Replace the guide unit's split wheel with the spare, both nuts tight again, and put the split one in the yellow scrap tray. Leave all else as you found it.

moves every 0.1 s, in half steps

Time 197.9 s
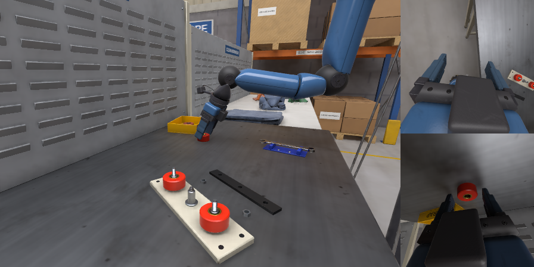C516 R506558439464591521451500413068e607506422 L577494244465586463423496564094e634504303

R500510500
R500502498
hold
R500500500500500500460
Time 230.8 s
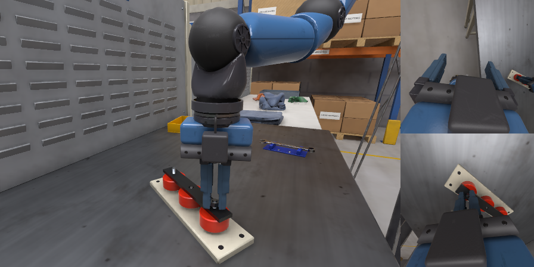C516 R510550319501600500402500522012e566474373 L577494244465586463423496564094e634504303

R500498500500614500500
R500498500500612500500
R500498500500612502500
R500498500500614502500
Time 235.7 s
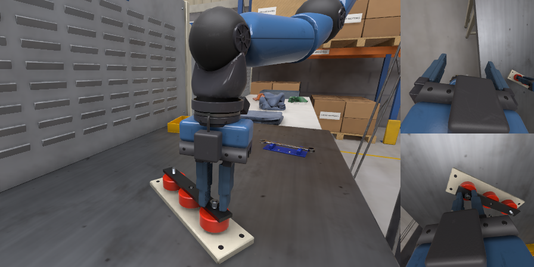C516 R510550318500600500403500525021e566474373 L577494243465586463423496564094e634504303

R500500500500388500500
R500500500500388500500
R500500502500386500500
R500500502500386500500
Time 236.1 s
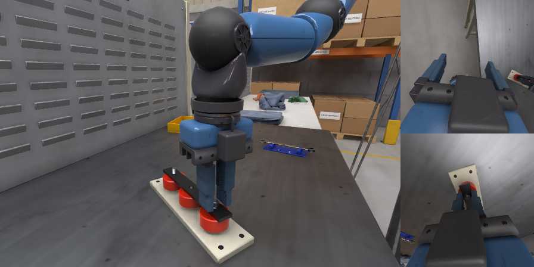C516 R510550318501600500419501442021e566474373 L577494243465586463423496564094e634504303

R500498500500388500500
R500498500500388500500
R500500500500414500479
R500500500500460500500
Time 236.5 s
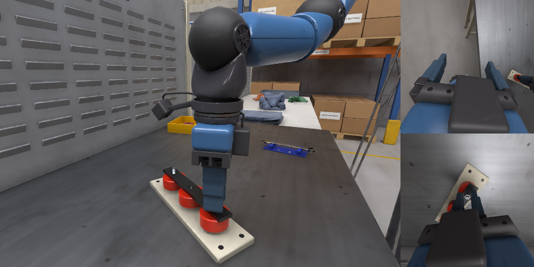C516 R510550319501600501484501401021e566474372 L577494243465586463423496564094e634504303

hold
hold
hold
hold
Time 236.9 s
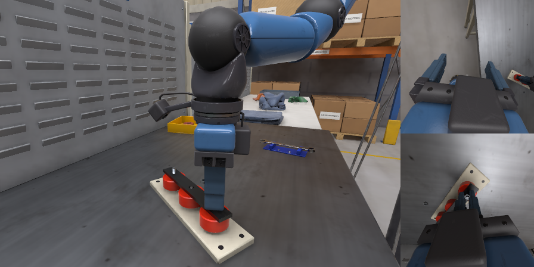C516 R510550319501600501488501401012e566474372 L577494244465586463423496564094e634504303

R500498500500526500500
R500500500500572500500
R500500500500602502500
R500500500500610502500
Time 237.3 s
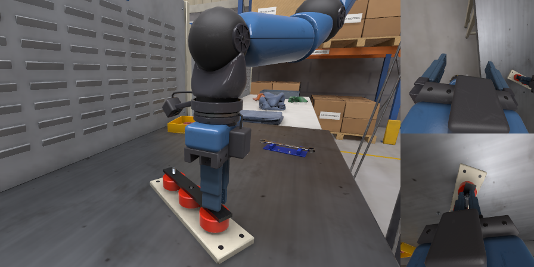C516 R510550319500600500444500417012e566474373 L577494244465586463423496564094e634504303

R500500500500612500500
R500500500500614500500
R500500500500614500500
R500500500500612500500
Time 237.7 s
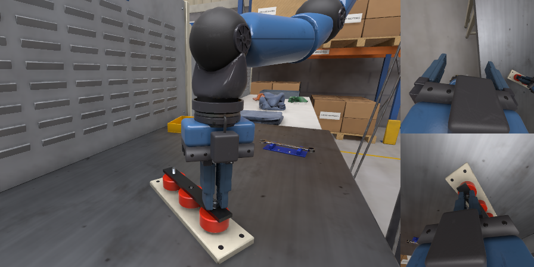C516 R510550319500600500401500490012e566474373 L577494244465586463423496564094e634504303

R500500500500612500500
R500500500500614500500
R500500500500614500500
R500500500500612500500
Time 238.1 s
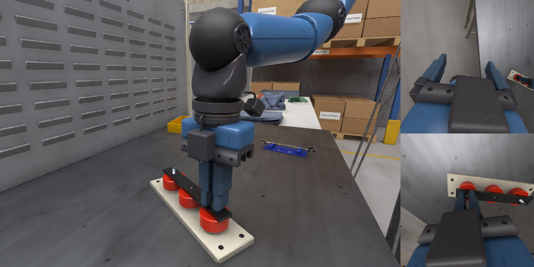C516 R510550319500600500428500570012e566474373 L577494244465586463423496564094e634504303

R500500500500612500500
R500500500500612500500
R500500500500612500500
R500500500500614500500
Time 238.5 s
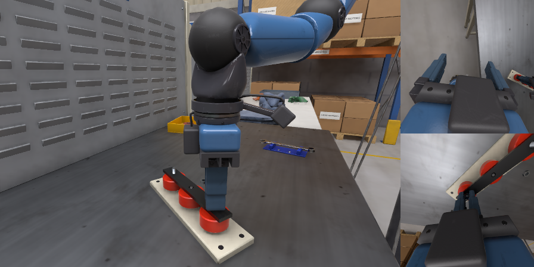C516 R510550319500600500506500600012e566474372 L577494244465586463423496564094e634504303

R500500500500614500500
R500500500500612500500
R500500500500612500500
R500500500500614500500
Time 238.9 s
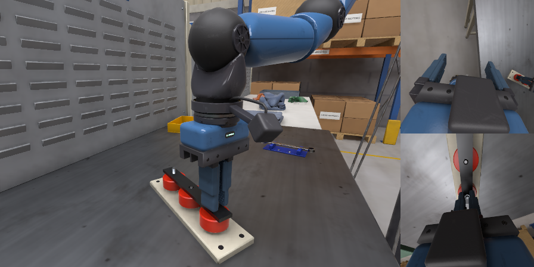C516 R510550319501600500581499559012e566474373 L577494244465586463423496564094e634504303

R500500500502612500500
R500500500502612500500
R500500500500614502500
R500500500500614502500
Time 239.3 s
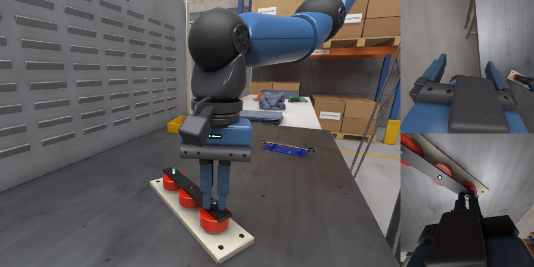C516 R510550319500600500597500476012e566474373 L577494243465586463423496564094e634504303

R500498500500586500500
R500498500500540500500
hold
hold
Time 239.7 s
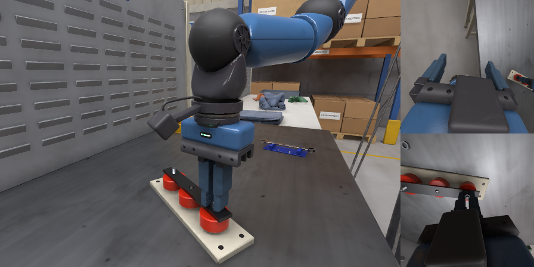C516 R510550319500600500580500440012e566474373 L577494243465586463423496564094e634504303

R500498500500500500510
R500498500500500500509
hold
hold
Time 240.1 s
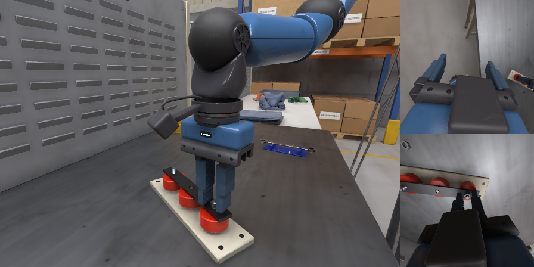C516 R510550318500600500580500440022e566474373 L577494243465586463423496564094e634504303

R502500500500492500500
R502500500500452500500
R500500500500408500500
R500500500500390500500
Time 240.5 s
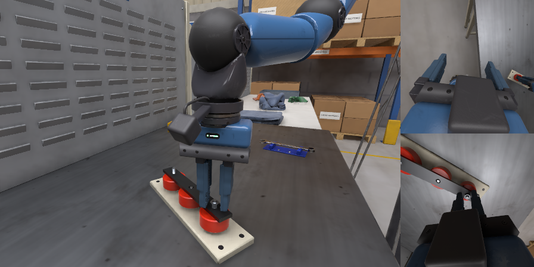C516 R510550318500600500599500483021e566474373 L577494243465586463423496564094e634504303

R500500500500388500500
R500500500500388500500
R500498500500388500500
R500498500500386500500
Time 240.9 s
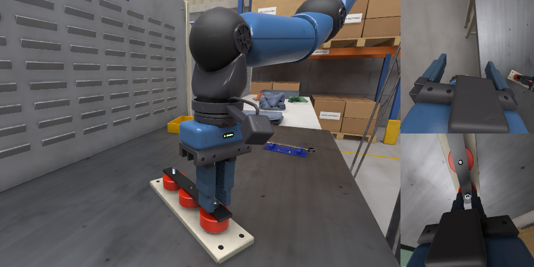C516 R510550318500600500576500565021e566474372 L577494243465586463423496564094e634504303

R502500502500386500500
R502500502500388500500
R500500500500388498500
R500500500500386498500
